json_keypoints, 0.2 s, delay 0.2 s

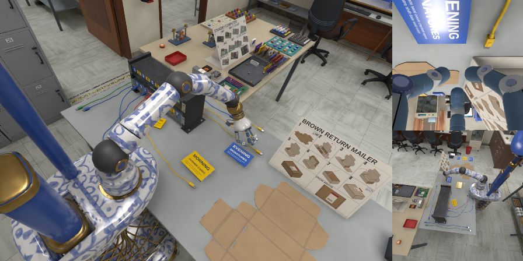R 649 -232 105, 2 -64 -77, 87 -36 33, 22, tips 0 -19 147, 17 9 147, -16 9 147. Base. Camera -51 -420 944, 51 39 -77, 68 -72 8
{"arm": {"points": [645.7, -155.0, 196.8, 630.4, -224.8, 98.1, 666.8, -239.7, 111.9], "thumb": [0.0, -19.1, 146.6], "index": [16.6, 9.0, 146.8], "middle": [-16.0, 9.0, 146.6]}, "base": [0.0, 0.0, 0.000]}

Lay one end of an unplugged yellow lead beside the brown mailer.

{"arm": {"points": [645.7, -154.5, 196.9, 630.6, -224.3, 98.3, 666.6, -239.2, 112.0], "thumb": [0.0, -19.2, 146.6], "index": [16.7, 9.2, 146.9], "middle": [-16.0, 9.6, 146.0]}, "base": [42.1, -28.8, 0.001]}
